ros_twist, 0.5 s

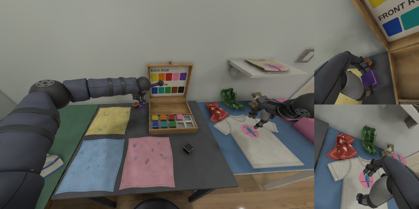R 498 -431 972, 0 0 -100, 96 -29 0, 51, tips 14 14 124, 24 80 125, 6 81 125, -9 40 66, -22 39 59. L 641 149 921, 0 0 -100, -86 -51 0, 31, tips 14 -23 124, 24 -69 126, 6 -70 125, -10 -42 56, -22 -42 51. Base. Head 5 42. Camera 134 7 1370, 74 7 -67, 9 -100 0

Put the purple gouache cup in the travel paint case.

right_twist: {linear: {x: 0.000, y: 0.000, z: 0.000}, angular: {x: 0.00, y: 0.00, z: 0.00}}
right_gripper: {position: 0.052}
right_thumb: {thumb_x: 0.000, thumb_y: 0.000, thumb_z: 0.000}
right_index: {index_x: 0.000, index_y: 0.000, index_z: 0.000}
right_middle: {middle_x: 0.000, middle_y: 0.000, middle_z: 0.000}
right_ring: {ring_x: 0.000, ring_y: 0.000, ring_z: 0.000}
right_little: {little_x: 0.000, little_y: 0.000, little_z: 0.000}
left_twist: {linear: {x: -0.018, y: -0.173, z: 0.035}, angular: {x: 0.00, y: 0.00, z: -0.24}}
left_gripper: {position: 0.017}
left_thumb: {thumb_x: 0.000, thumb_y: 0.000, thumb_z: 0.000}
left_index: {index_x: 0.000, index_y: 0.000, index_z: 0.000}
left_middle: {middle_x: 0.000, middle_y: 0.000, middle_z: 0.000}
left_ring: {ring_x: 0.000, ring_y: 0.000, ring_z: 0.000}
left_little: {little_x: 0.000, little_y: 0.000, little_z: 0.000}
cmd_vel: {linear: {x: 0.000, y: 0.000}, angular: {z: 0.000}}
head: {pan: 0.00, tilt: 0.00}
